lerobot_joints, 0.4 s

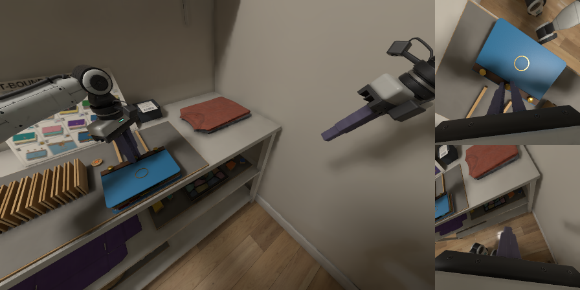R joints 112 79 -89 106 -71 85 -154, 457 -343 186, 31 33 -89, 10 -94 -31, 0. L joints 88 42 -80 82 88 -99 -67, 535 263 66, 0 0 -100, -96 29 0, 16. Torso joints 279. Base. Camera 154 -6 436, 75 -5 -66, -7 -100 0
{"right_j1.pos": 111.7, "right_j2.pos": 79.4, "right_j3.pos": -89.4, "right_j4.pos": 105.7, "right_j5.pos": -71.5, "right_j6.pos": 84.6, "right_j7.pos": -153.5, "right_grip.pos": 0, "left_j1.pos": 88.5, "left_j2.pos": 42.3, "left_j3.pos": -79.9, "left_j4.pos": 81.7, "left_j5.pos": 87.7, "left_j6.pos": -98.9, "left_j7.pos": -67.4, "left_grip.pos": 12, "t1.pos": 278.7, "forward.pos": 0.0, "left.pos": 0.0, "turn_left.pos": 0.0}

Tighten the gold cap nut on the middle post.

{"right_j1.pos": 111.6, "right_j2.pos": 79.5, "right_j3.pos": -89.5, "right_j4.pos": 105.8, "right_j5.pos": -71.5, "right_j6.pos": 84.4, "right_j7.pos": -153.6, "right_grip.pos": 0, "left_j1.pos": 87.8, "left_j2.pos": 42.3, "left_j3.pos": -79.0, "left_j4.pos": 81.5, "left_j5.pos": 87.4, "left_j6.pos": -99.2, "left_j7.pos": -119.0, "left_grip.pos": 0, "t1.pos": 279.8, "forward.pos": 0.4, "left.pos": -0.1, "turn_left.pos": 0.0}
